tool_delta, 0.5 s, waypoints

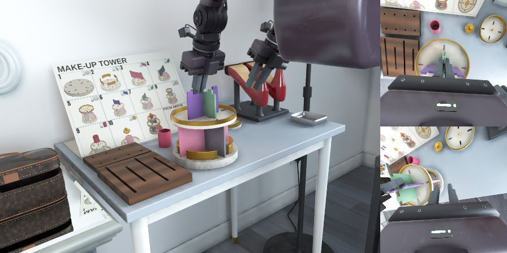R 170 203 953, -43 88 20, 86 33 40, 21. L 8 210 909, -19 95 26, 81 0 59, 4. Base. Camera 389, -2 32 95, 100 6 0

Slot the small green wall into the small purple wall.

R500499500 L499500502499499500496 B501499500
